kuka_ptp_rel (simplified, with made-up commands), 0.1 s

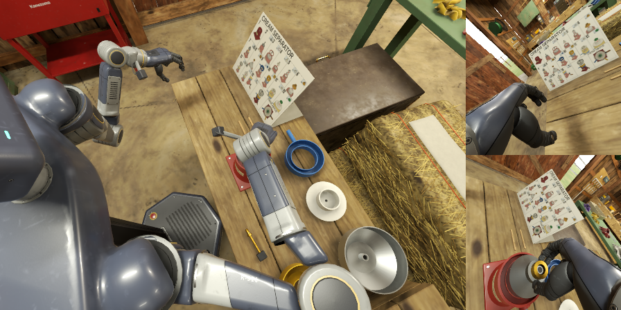R joints 38 103 -95 109 73 -55 50, 474 -55 227, 0 -1 -100, 86 51 -1, 39, tips 15 19 124, 24 73 125, 6 73 125, -10 41 64, -22 40 58. L joints 85 31 -43 119 49 -88 -14, 422 398 218, 26 0 -96, -96 0 -26, 60, tips 15 -9 124, 23 -84 126, 7 -84 125, -10 -40 66, -21 -39 59. Torso joints 536. Base. Camera 229 -263 864, 23 32 -92, 80 -60 -1

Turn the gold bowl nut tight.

R: PTP_REL {A1 1.00, A2 -2.07, A3 1.19, A4 -2.36, A5 6.81, A6 0.85, A7 -14.30}
R: GRIP(38.3)
R: SET_little({little_x 1.0, little_y -0.1, little_z 0.6})
L: GRIP(60.5)
